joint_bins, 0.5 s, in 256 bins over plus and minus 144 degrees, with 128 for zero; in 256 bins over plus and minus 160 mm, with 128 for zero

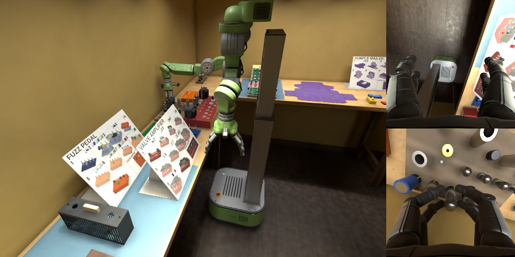R joints -9 18 45 31 141 116 40, 600 -114 94, 0 0 -100, -35 94 0, 19, tips 18 -19 146, 18 17 146, -18 21 147, -18 -21 147. L joints 96 -30 92 51 120 148 -149, 45 574 203, 0 0 -100, 99 12 0, 126, tips 18 74 147, 18 -74 147, -18 -74 147, -18 74 147. Torso joints 836. Base. Camera -54 1258 722, 28 -81 -51, -95 -30 -4

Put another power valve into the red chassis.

128 115 141 138 124 134 126 42 128 126 129 128 134 129 128 132 130 128 124 130 128 128 128 128 128 128 128 255 128 128 128 128 128 128 128 128 128 128 128 128 128 128 128 128
